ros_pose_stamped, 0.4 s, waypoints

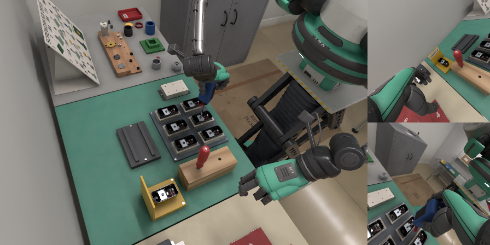R 377 -126 995, -9 -8 -99, -91 -39 12, 36, tips 12 21 124, 24 70 125, 4 73 125, -13 66 122, -27 67 109. L 444 238 1011, -1 -3 -100, -97 26 0, 54, tips 15 -12 124, 23 -81 125, 6 -81 126, -10 -40 66, -21 -40 59. Base. Camera 775 337 1584, -35 -49 -80, -89 45 11
right_pose: {position: {x: 0.3768, y: -0.1265, z: 0.9949}, orientation: {x: 0.834, y: -0.548, z: -0.015, w: 0.060}}
right_gripper: {position: 0.0358}
right_thumb: {thumb_x: 0.0120, thumb_y: 0.0208, thumb_z: 0.1239}
right_index: {index_x: 0.0238, index_y: 0.0703, index_z: 0.1253}
right_middle: {middle_x: 0.0044, middle_y: 0.0729, middle_z: 0.1252}
right_ring: {ring_x: -0.0133, ring_y: 0.0657, ring_z: 0.1215}
right_little: {little_x: -0.0272, little_y: 0.0670, little_z: 0.1091}
left_pose: {position: {x: 0.4435, y: 0.2379, z: 1.0107}, orientation: {x: 0.607, y: -0.794, z: 0.007, w: 0.012}}
left_gripper: {position: 0.0538}
left_thumb: {thumb_x: 0.0151, thumb_y: -0.0122, thumb_z: 0.1243}
left_index: {index_x: 0.0235, index_y: -0.0809, index_z: 0.1251}
left_middle: {middle_x: 0.0061, middle_y: -0.0811, middle_z: 0.1255}
left_ring: {ring_x: -0.0098, ring_y: -0.0399, ring_z: 0.0661}
left_little: {little_x: -0.0210, little_y: -0.0395, little_z: 0.0595}
base: {forward: 0.0000, left: 0.0000, turn_left: 0.000}

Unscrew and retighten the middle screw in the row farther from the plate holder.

right_pose: {position: {x: 0.3769, y: -0.1272, z: 0.9992}, orientation: {x: 0.771, y: -0.634, z: -0.023, w: 0.059}}
right_gripper: {position: 0.0206}
right_thumb: {thumb_x: 0.0190, thumb_y: 0.0628, thumb_z: 0.1079}
right_index: {index_x: 0.0213, index_y: 0.0478, index_z: 0.1175}
right_middle: {middle_x: 0.0041, middle_y: 0.0576, middle_z: 0.1199}
right_ring: {ring_x: -0.0128, ring_y: 0.0622, ring_z: 0.1208}
right_little: {little_x: -0.0271, little_y: 0.0669, little_z: 0.1091}
left_pose: {position: {x: 0.4432, y: 0.2384, z: 1.0098}, orientation: {x: 0.607, y: -0.794, z: 0.007, w: 0.012}}
left_gripper: {position: 0.0539}
left_thumb: {thumb_x: 0.0151, thumb_y: -0.0117, thumb_z: 0.1243}
left_index: {index_x: 0.0235, index_y: -0.0811, index_z: 0.1251}
left_little: {little_x: -0.0207, little_y: -0.0395, little_z: 0.0596}
base: {forward: 0.0001, left: 0.0000, turn_left: 0.000}
